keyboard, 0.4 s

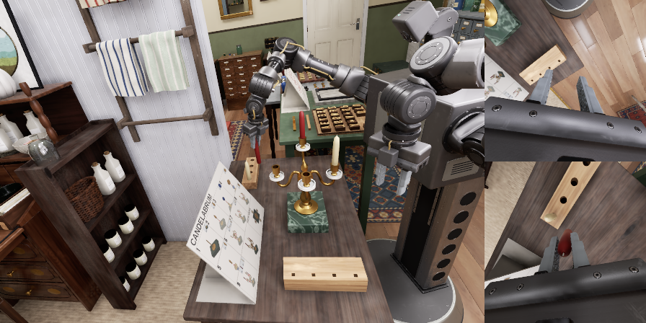R -24 549 1051, -13 97 18, 77 -2 64, 19. L 293 419 504, 0 100 3, 56 2 -83, 41. Base. Camera 780, -8 51 85, 99 15 0

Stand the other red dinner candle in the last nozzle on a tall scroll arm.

R> d53 r51 s81 k1 q21 l2 x11
